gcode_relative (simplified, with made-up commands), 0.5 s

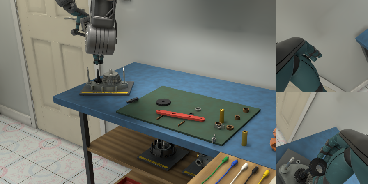R 164 120 954, 0 0 -100, 73 69 0, 37, tips 14 21 124, 24 73 125, 6 73 125, -10 43 55. L 299 491 1012, 1 1 -100, -99 -17 -1, 96, tips 15 12 123, 21 -106 124, 4 -106 125, -13 -107 122. Base. Camera -648 -1366 1473, 53 76 -38, 81 -59 -5

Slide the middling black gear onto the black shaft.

T1 G91 G1 X-1.0 Y5.3 Z-23.6 A0.1 B-0.1 C1.7 S22.9
